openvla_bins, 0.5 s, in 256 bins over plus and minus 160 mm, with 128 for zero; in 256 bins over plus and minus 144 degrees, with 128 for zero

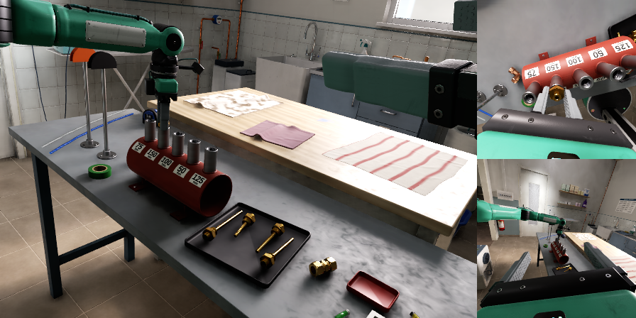R 112 -75 225, -48 -33 81, 85 -41 33, 110. L -199 -94 927, -11 92 39, 36 40 -84, 30. Camera 1291, 11 -91 -40

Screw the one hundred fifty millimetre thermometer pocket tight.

128 128 129 128 128 128 255 128 128 129 122 180 150 1
